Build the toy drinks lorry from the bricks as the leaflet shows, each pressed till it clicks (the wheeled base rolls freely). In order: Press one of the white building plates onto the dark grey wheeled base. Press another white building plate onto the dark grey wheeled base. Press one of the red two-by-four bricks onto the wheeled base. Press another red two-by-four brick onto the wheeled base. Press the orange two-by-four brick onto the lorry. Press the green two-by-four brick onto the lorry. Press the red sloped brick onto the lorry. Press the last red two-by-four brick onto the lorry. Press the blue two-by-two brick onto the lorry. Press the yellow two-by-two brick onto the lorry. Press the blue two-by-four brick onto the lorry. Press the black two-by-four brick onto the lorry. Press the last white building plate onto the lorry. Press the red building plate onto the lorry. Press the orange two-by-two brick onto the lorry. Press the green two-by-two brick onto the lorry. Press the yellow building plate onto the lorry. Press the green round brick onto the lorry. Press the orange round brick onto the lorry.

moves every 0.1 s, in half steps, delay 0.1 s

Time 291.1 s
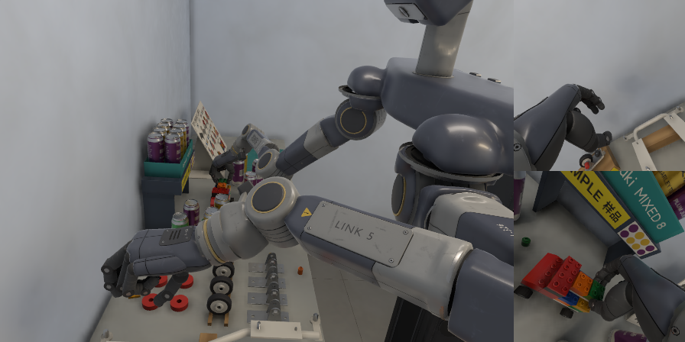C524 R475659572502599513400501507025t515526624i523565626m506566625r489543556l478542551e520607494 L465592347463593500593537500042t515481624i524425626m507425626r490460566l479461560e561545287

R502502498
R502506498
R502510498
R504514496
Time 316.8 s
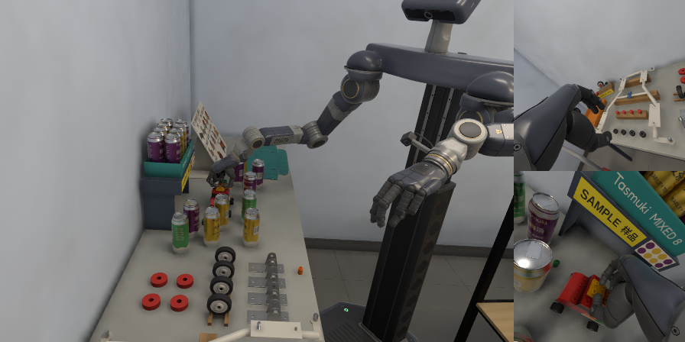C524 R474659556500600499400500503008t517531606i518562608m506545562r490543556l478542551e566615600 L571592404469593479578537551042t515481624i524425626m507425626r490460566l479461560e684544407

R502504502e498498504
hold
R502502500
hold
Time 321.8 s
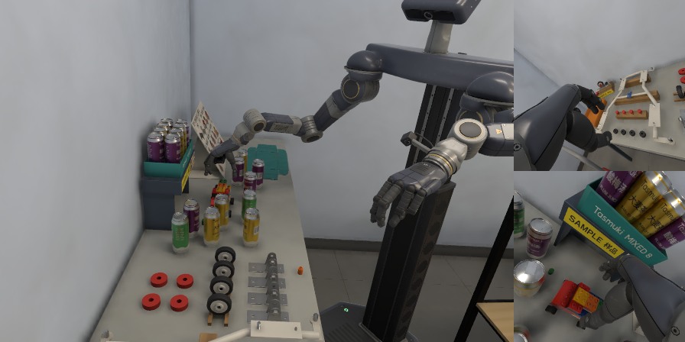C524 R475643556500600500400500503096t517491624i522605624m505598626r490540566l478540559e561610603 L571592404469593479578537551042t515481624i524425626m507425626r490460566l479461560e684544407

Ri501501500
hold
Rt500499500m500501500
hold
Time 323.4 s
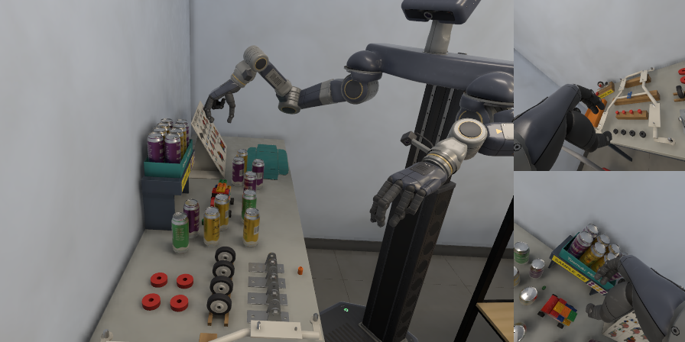C524 R472584552501600500400501493039t515518625i524574626m506572625r490540566l478540559e536578606 L571592404469593479578537551042t515481624i524425626m507425626r490460566l479461560e684544407

R464446435500470500500t500503500i500494500m500496500
R464514435500472500500t500504500
R473578446500476500500t500503499i500496499m500497499
R480612462500482500500i500499500m500499500e513564487
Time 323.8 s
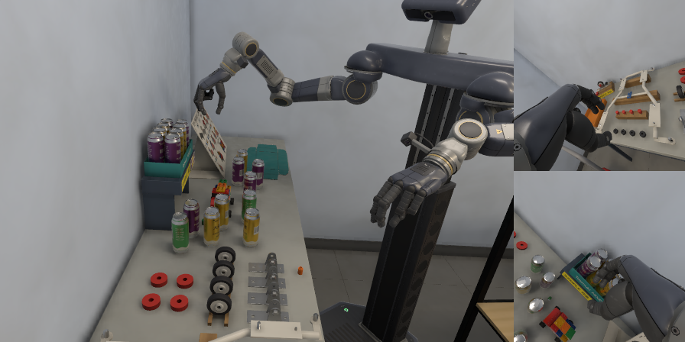C524 R465585539501600501404502472028t515524625i524568626m506568625r490540566l478540559e530576598 L571592404469593479578537551042t515481624i524425626m507425626r490460566l479461560e684545407

R487618473498486500500t500501500e519562492
R494620482498490502500i500501500
R497620488500490502500
R497620490500490500500
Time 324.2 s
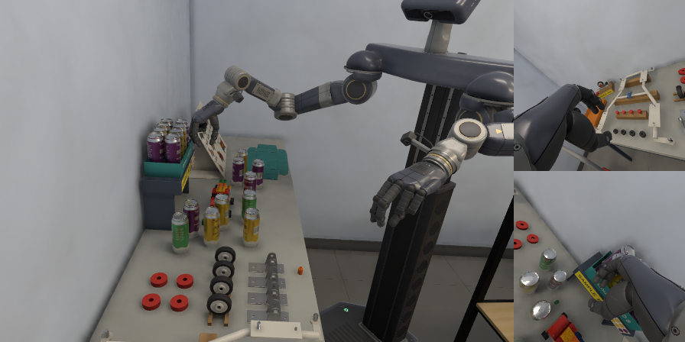C524 R462611534501600500407501463027t515525625i524568625m506568625r490540566l478540559e535590596 L571592404469593479578537551042t515481624i524425626m507425626r490460566l479461560e684544407

R497622492500492500500e531554493
R500622496500494502500e533550493
R502616498498494502500e533546491
R504596500498496500500
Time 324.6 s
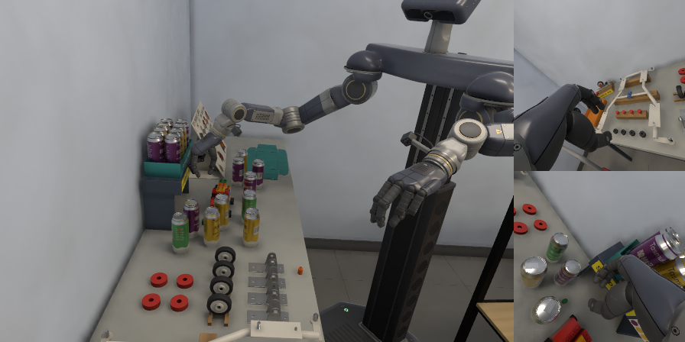C524 R461638532501600500409501458027t515525625i524568625m506568625r490540566l478540559e542602594 L571592404469593479578537551042t515481624i524425626m507425626r490460566l479461560e684544407

R504572502500498500500
R502538500
R502510500
hold
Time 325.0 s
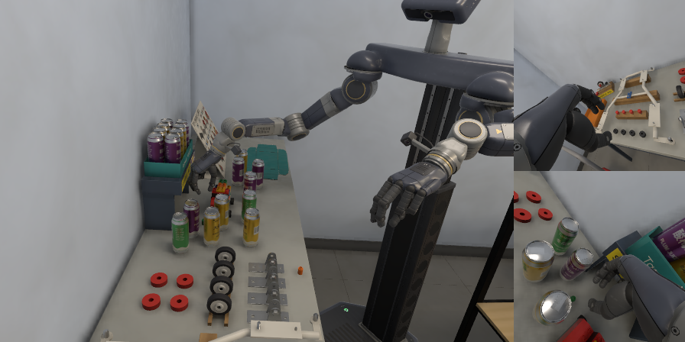C524 R462648532501600500410501457027t515525625i524568625m506568625r490540566l478540559e545605593 L571592404469593479578537551042t515481624i524425626m507425626r490460566l479461560e684544407

hold
R502522502
R502546502
R504556500
R502556500
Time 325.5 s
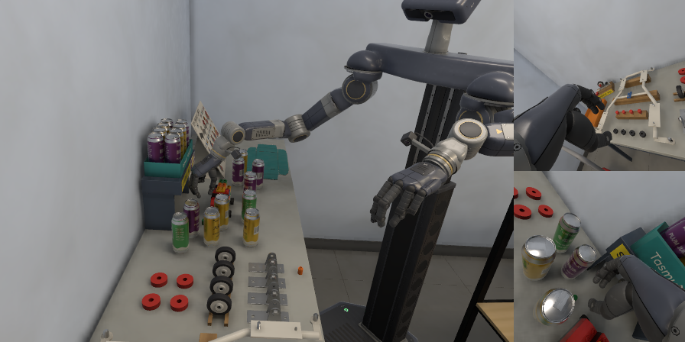C524 R462655532502600500410501457027t515525625i524568625m506568625r490540566l478540559e547608591 L571592404469593479578537551042t515481624i524425626m507425626r490460566l479461560e684544407

R502570502e507514487
R502576502e507512487
R504550502
R502516500
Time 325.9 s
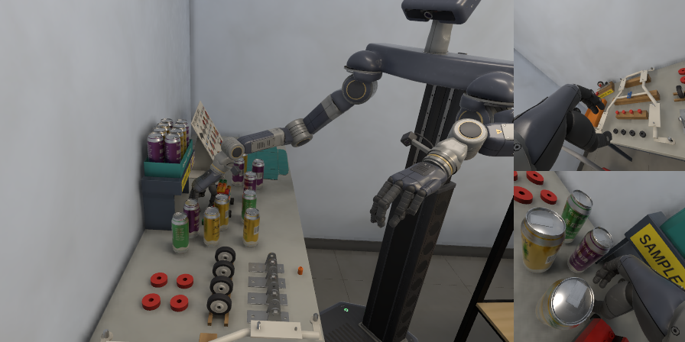C524 R462670532502600500410502457027t515525625i524568625m506568625r490540566l478540559e548611589 L571592404469593479578537551042t515481624i524425626m507425626r490460566l479461560e684544407

hold
hold
hold
hold
R502516502
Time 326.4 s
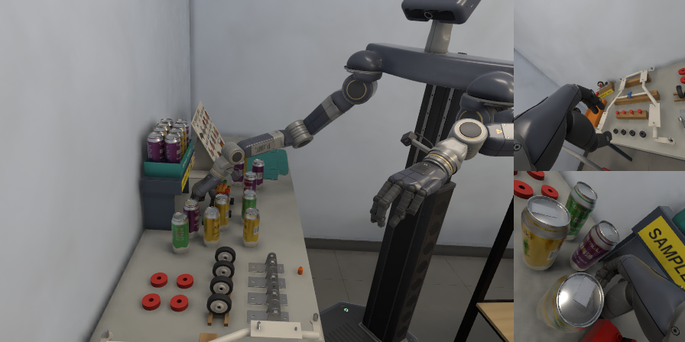C524 R462671532501600500410501457027t515525625i524568625m506568625r490540566l478540559e548611588 L571592404469593479578537551042t515481624i524425626m507425626r490460566l479461560e684544407

R502534502
R502540500
R500534500
R502522502
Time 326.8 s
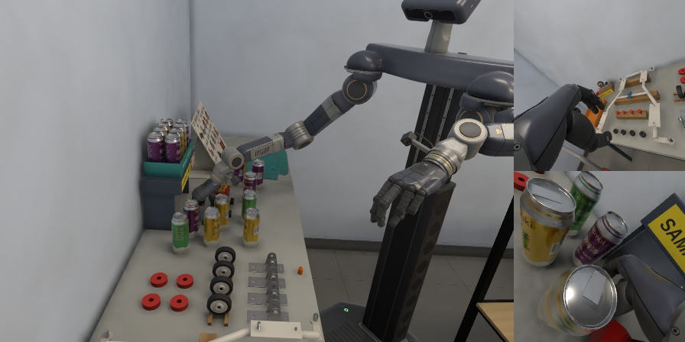C524 R462678532501600500410501457027t515525625i524568625m506568625r490540566l478540559e549612586 L571592404469593479578537551042t515481624i524425626m507425626r490460566l479461560e684544407

R502512502
R502504500
hold
hold
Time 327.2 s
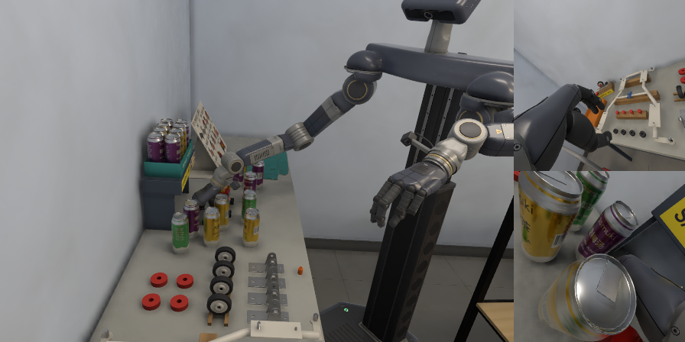C524 R462681532501600500410501457027t515525625i524568625m506568625r490540566l478540559e549613585 L571592404469593479578537551042t515481624i524425626m507425626r490460566l479461560e684544407

hold
Rt500506500i500495500m500495500
hold
Rt500506500i500495500m500495500
Rt500506500i500495500m500495500
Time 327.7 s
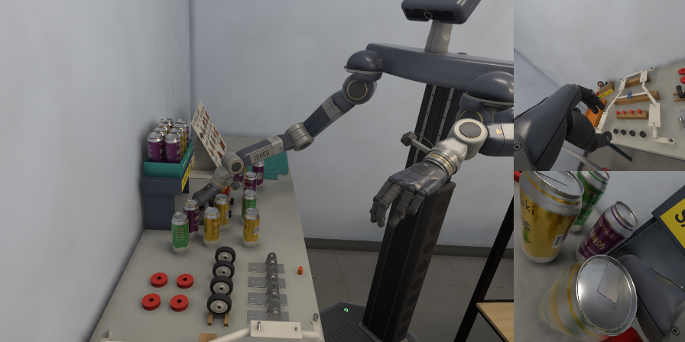C524 R462680532501600500410501457017t515531625i524564625m506563625r490540566l478540559e549613585 L571592404469593479578537551042t515481624i524425626m507425626r490460566l479461560e684544407

Rt500505500i500495500m500495500
Rt500505500i500495500m500495500
Rm500494500
Rt500501500i499500500m500494500
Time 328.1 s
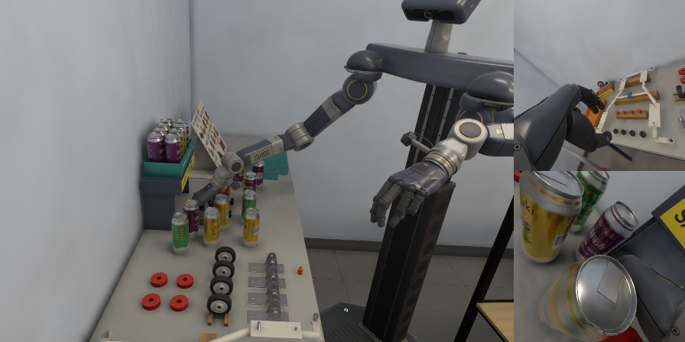C524 R462680532501600500410501457009t515534625i524560626m506558626r490540566l478540559e549613585 L571592404469593479578537551042t515481624i524425626m507425626r490460566l479461560e684544407

Rt500504498i499498499m500499499
Rt500510497i499495499m500498498r500500499l501500499
Rr500500497l501500497
hold
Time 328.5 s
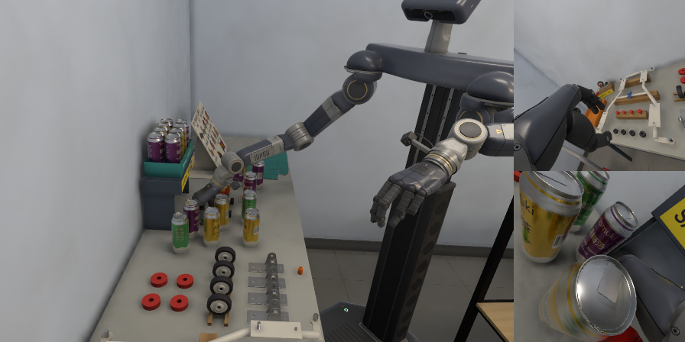C524 R462680532501600500410501457008t515535625i524560626m506557626r490540565l479540558e549613585 L571592404469593479578537551042t515481624i524425626m507425626r490460566l479461560e684544407

Rt501508498i499495498m500497498r500500497
Rr500500497l500500498
Rl500500498
hold
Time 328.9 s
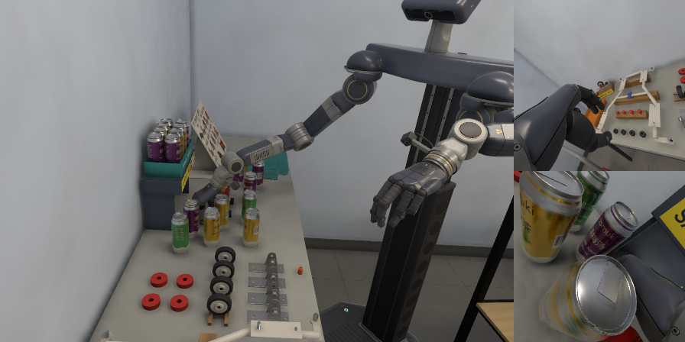C524 R462680532501600500410501457008t515535625i524559626m506557625r490540561l479540555e549613585 L571592404469593479578537551042t515481624i524425626m507425626r490460566l479461560e684544407

Rr500501497l501501498
hold
hold
Rr500501499l500501499
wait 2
Rm500497499r499501499l500500499
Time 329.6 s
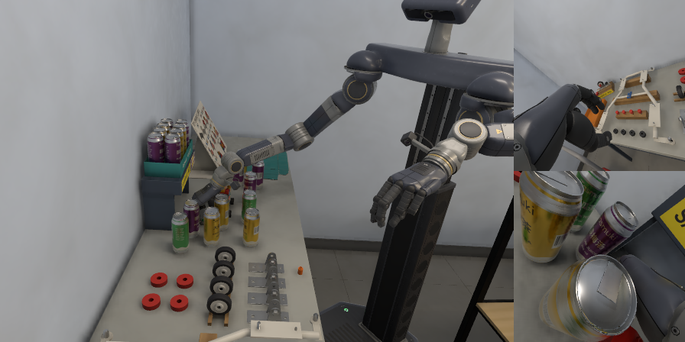C524 R462680532501600500410501457008t515535625i524559626m506557625r490541558l479541553e549613585 L571592404469593479578537551042t515481624i524425626m507425626r490460566l479461560e684544407

hold
hold
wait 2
R502500500
hold
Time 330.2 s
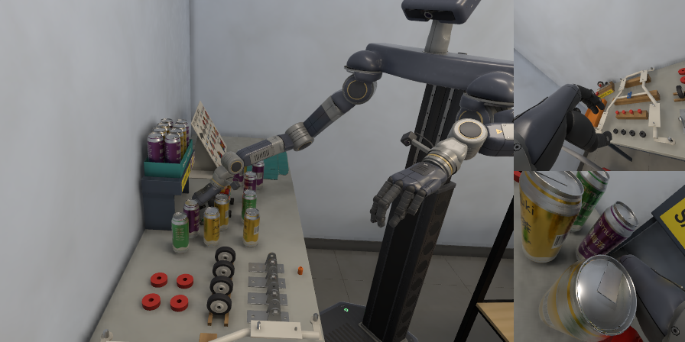C524 R462680532501600500410501457008t515535625i524559626m506557625r490542557l478541552e549613585 L571592404469593479578537551042t515481624i524425626m507425626r490460566l479461560e684544407

hold
R502500502
hold
hold
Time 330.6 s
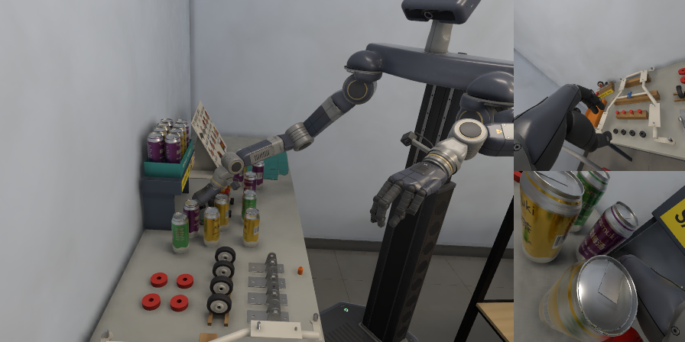C524 R462681532501600500410501457008t515535625i524559626m506557625r490542557l478541552e549613585 L571592404469593479578537551042t515481624i524425626m507425626r490460566l479461560e684544407

R502472502500494500500
R503442506500488500500
R503416516500476500500t502509498e492474539
R509404531500464500500t502509497i499494498e491464551
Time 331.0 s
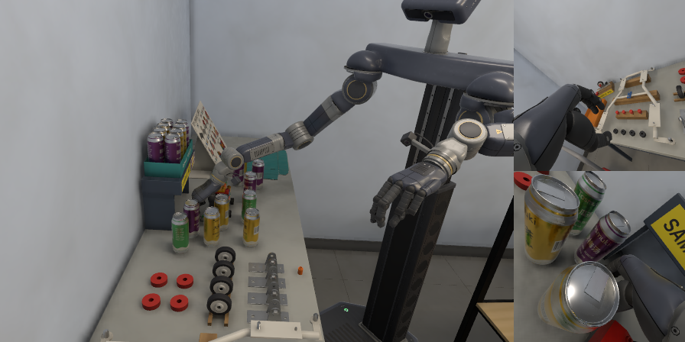C524 R462672533501600500413501451008t515535625i524559626m506557625r490542557l478541552e548610590 L571592404469593479578537551042t515481624i524425626m507425626r490460566l479461560e684544407

R513406553498456500500t502510497r500501499
R519418571498452498500t502511496m499496498l500500499
R524434584498450498500i498493498
R527450594500450500500r500501499
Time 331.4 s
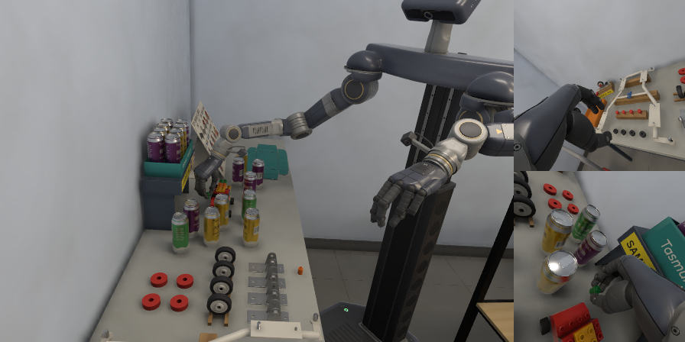C524 R465654545501600500434501425007t515536624i524560626m506557625r490543557l478541552e550603602 L571592404469593479578537551042t515481624i524425626m507425626r490460566l479461560e684544407

R527466600500448500500t502510497
R527480600498446498500i499492497
R524494588498444498500
R521506570500446498500
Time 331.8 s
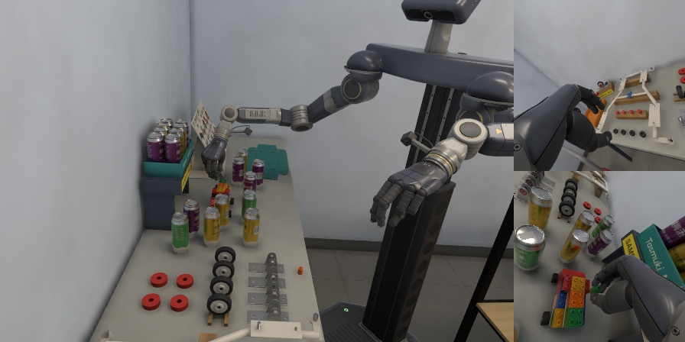C524 R471647566501600500468500405007t516536624i524560626m506556625r490543556l478541551e550598607 L571592404469593479578537551042t515481624i524425626m507425626r490460566l479461560e684544407

R514516541500458498500
R508518517500472500500
R503512506500486500500e483488494
hold
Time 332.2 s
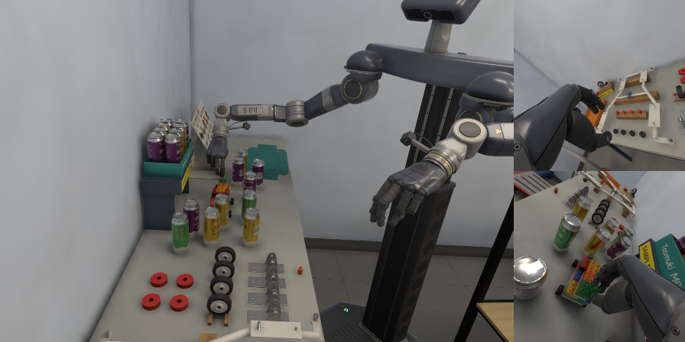C524 R473651574501600500495500400006t516536624i525560626m506556625r490543556l478541551e545595606 L571592404469593479578537551042t515481624i524425626m507425626r490460566l479461560e684544407

hold
hold
R510510501501500516500
R514516501503500528500t501510497m500498499
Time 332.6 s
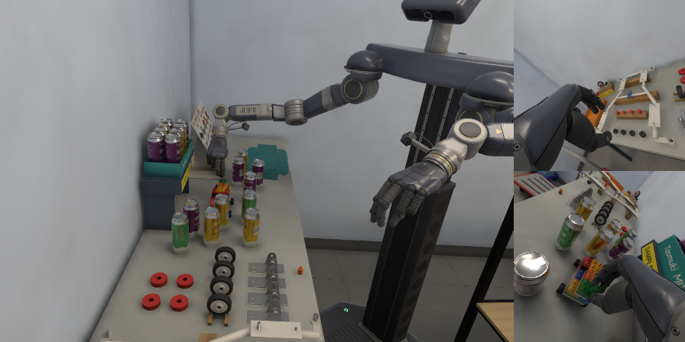C524 R473651574500600500496500400006t516536624i525560626m506556624r490543556l478541551e548596607 L571592404469593479578537551042t515481624i524425626m507425626r490460566l479461560e684544407

R512508499500500522500
R506500499
hold
hold
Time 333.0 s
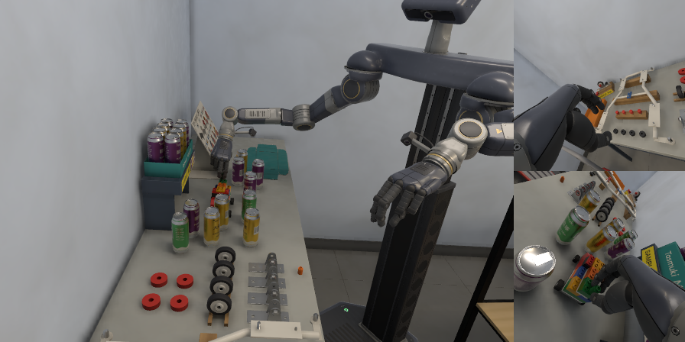C524 R474653574487599501496500400006t515536624i525560626m506556625r490543556l478541551e554600609 L572592404469593479578537551042t515481624i524425626m507425626r490460566l479461560e684544407

hold
hold
R504500502
hold
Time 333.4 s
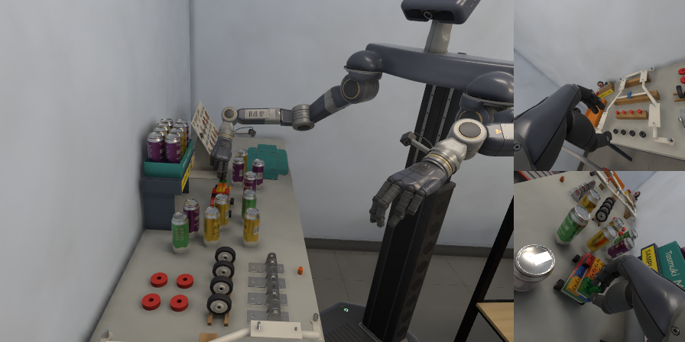C524 R474653574487599501496500400006t515536624i525560626m506556625r490543556l478541551e554600609 L571592404469593479578537551042t515481624i524425626m507425626r490460566l479461560e684544407

R502502500
R500502500
R498502500
R498500500
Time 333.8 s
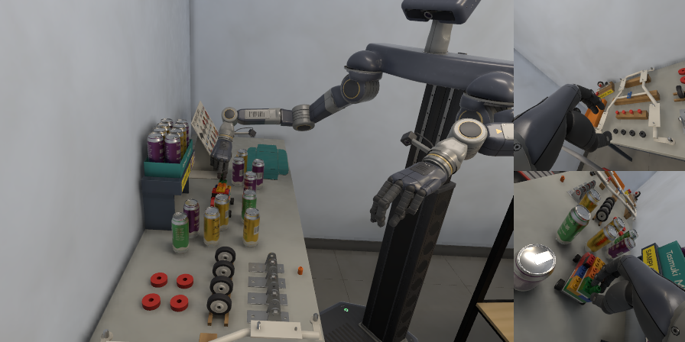C524 R474654574487599501496500400006t515536624i525560625m506556625r490543556l478541551e553600608 L571592404469593479578537551042t515481624i524425626m507425626r490460566l479461560e684544407

R498500500
R498500500500500498500
R498500500501500492500i498491497m501499500
R498500500501500486500
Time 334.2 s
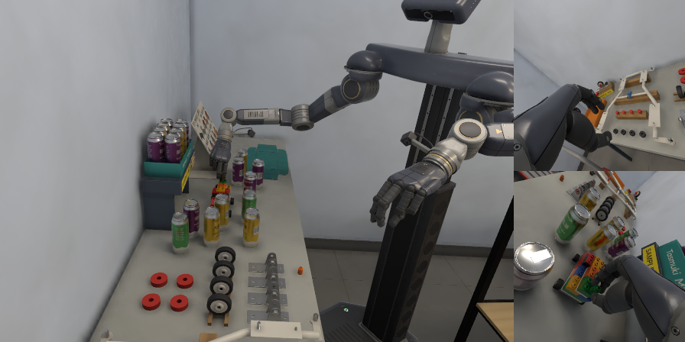C524 R473654574489599501496500400006t514537624i525560626m506555624r490543556l478541551e551599607 L571592404469593479578537551042t515481624i524425626m507425626r490460566l479461560e684544407

R498502500498500482500
R498502500499500484500
R500500502501500490500
R504500502
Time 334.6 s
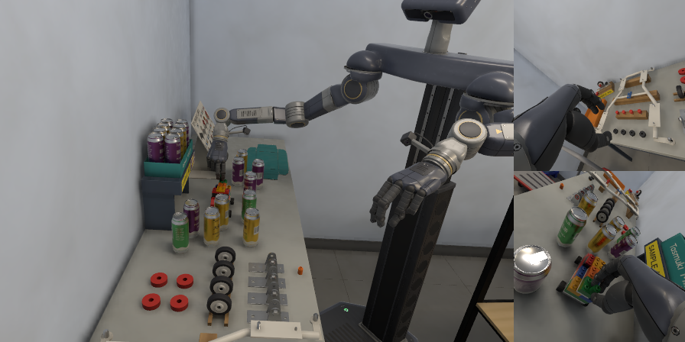C524 R473655574501600500496500400006t514537624i525560626m506556625r490543556l478541551e545595604 L571592404469593479578537551042t515481624i524425626m507425626r490460566l479461560e684544407

R504500500
Rt503508498m500500501
Rt503509497
Rm500499500
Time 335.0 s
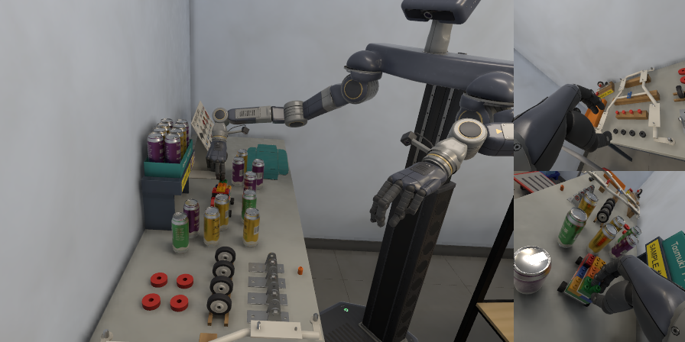C524 R473655574501600501496501400006t514537624i525560625m506556625r490543556l478541551e545595604 L571592404469593479578537551042t515481624i524425626m507425626r490460566l479461560e684544407

Rt503507498i498493498
R504498502t501502500i499498500m500500499
Rt500499500i500501500m500501500
R502498502t500498500i500502500m500503500
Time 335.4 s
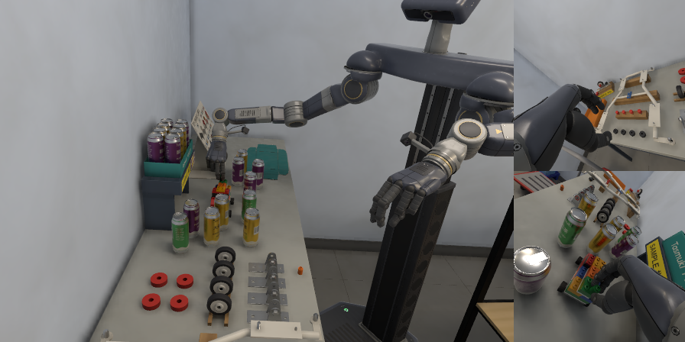C524 R473655574501600501496501400007t514536624i525560626m506556625r490543556l478541551e545595605 L571592404469593479578537551042t515481624i524425626m507425626r490460566l479461560e684544407

R500498500500500498500t500497500i500504500m500504501
Rt500496500i500504500m500505501
R502492500t501493500i500508499m500510500r500498503l500500503
R502476502i499507499m500510500r500499503l500499503
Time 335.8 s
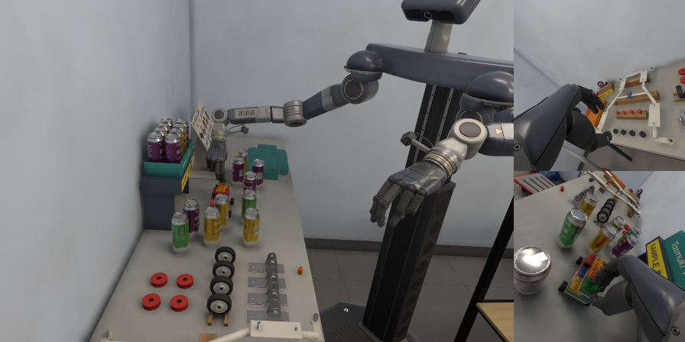C524 R473655574502600501496501400015t514532624i525564626m506560625r490543556l478541551e544595604 L571592404469593479578537551042t515481624i524425626m507425626r490460566l479461560e684544407

R502462502i499503500m500507500r500498506l501498506
R502472500i499499500m500501500r500499503
Ri499497500r500500502l500500503
R502498500r500500502l500500502
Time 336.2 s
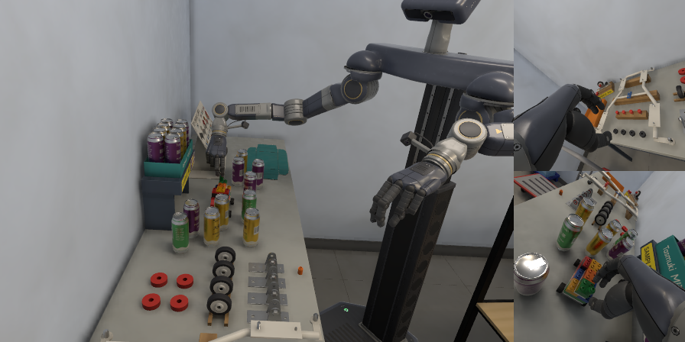C524 R473649574502600501496501400025t515527624i524568625m506567625r490541562l478539557e545594606 L571592404469593479578537551042t515481624i524425626m507425626r490460566l479461560e684544407

Ri500499500
Rr500500502
Rr500500502l501500501
R504490496504500500500t500491500i500509500m500509500l501500501
R503476488508496501500t500482500i500517500m500517500e495484507
